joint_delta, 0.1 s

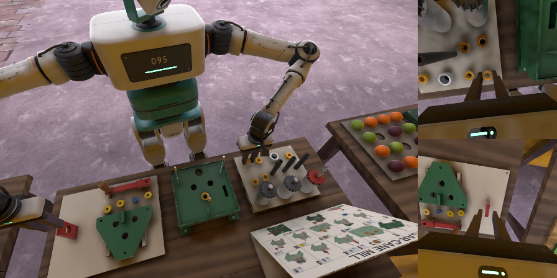R joints 86 80 -94 101 -92 82 -153, 408 -453 119, 0 0 -100, -10 -100 0, 30. L joints 80 62 -105 119 74 -72 54, 371 271 37, 1 0 -100, -10 -100 0, 28. Torso joints 387. Base. Camera 688 -46 760, -54 22 -81, 35 94 2

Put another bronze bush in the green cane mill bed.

L540516533525553443511472 B500500500
